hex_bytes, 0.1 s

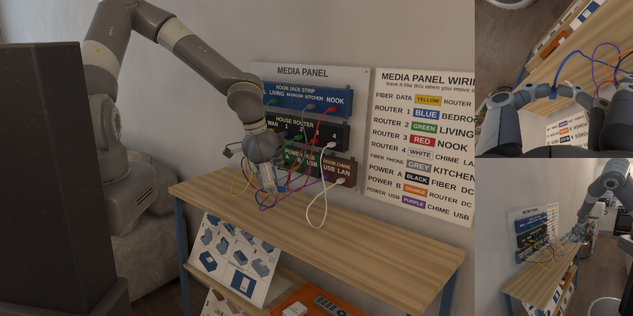R 88 416 937, 26 96 3, 6 -5 100, 8, tips 0 -17 158, 30 124 158, 0 14 160, -30 126 155. Base. Camera 582, -1 33 95, 100 3 0

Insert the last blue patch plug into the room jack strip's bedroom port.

7FC8C975A7DC7FF743FFF800800800800800800800800800800800800800800800
